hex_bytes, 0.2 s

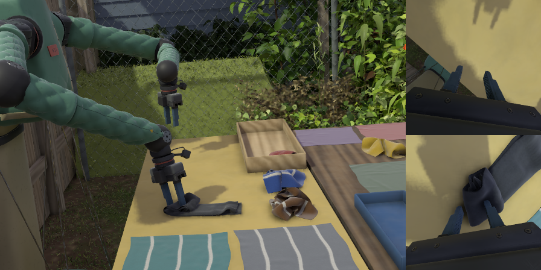R -135 656 1591, 20 97 -17, 74 -26 -62, 45. L -166 535 2141, 0 100 0, 60 0 -80, 45. Base. Camera 679, -2 27 96, 100 8 0

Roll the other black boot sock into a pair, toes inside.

7FC800812800800800963800800800800800800969800800800
